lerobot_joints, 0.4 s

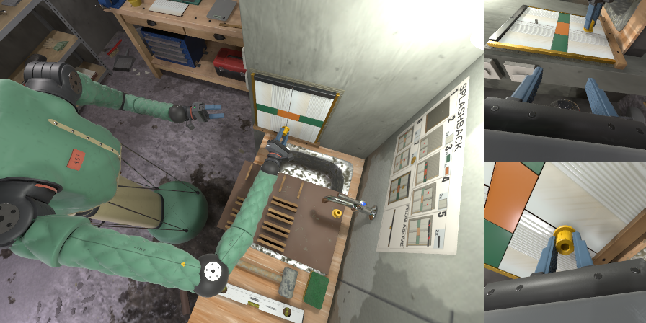R joints 70 25 -104 80 -106 -25 43, 902 120 115, 48 87 1, 64 -35 -68, 25. L joints -14 33 -15 137 -30 -34 138, 612 240 198, 99 -12 0, 1 8 -100, 70. Torso joints 867. Base. Camera 735 -379 1053, -5 38 -93, 99 -12 -10
{"right_j1.pos": 69.9, "right_j2.pos": 25.1, "right_j3.pos": -103.7, "right_j4.pos": 80.1, "right_j5.pos": -106.4, "right_j6.pos": -24.9, "right_j7.pos": 43.4, "right_grip.pos": 23, "left_j1.pos": -13.7, "left_j2.pos": 32.8, "left_j3.pos": -15.1, "left_j4.pos": 136.6, "left_j5.pos": -30.1, "left_j6.pos": -34.1, "left_j7.pos": 138.4, "left_grip.pos": 63, "t1.pos": 866.6, "forward.pos": 0.0, "left.pos": 0.0, "turn_left.pos": 0.0}

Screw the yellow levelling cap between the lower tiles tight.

{"right_j1.pos": 73.7, "right_j2.pos": 24.0, "right_j3.pos": -109.7, "right_j4.pos": 80.0, "right_j5.pos": -100.9, "right_j6.pos": -28.6, "right_j7.pos": 90.6, "right_grip.pos": 15, "left_j1.pos": -13.7, "left_j2.pos": 32.8, "left_j3.pos": -15.2, "left_j4.pos": 136.6, "left_j5.pos": -30.1, "left_j6.pos": -34.1, "left_j7.pos": 138.4, "left_grip.pos": 63, "t1.pos": 866.5, "forward.pos": 0.0, "left.pos": 0.0, "turn_left.pos": 0.0}
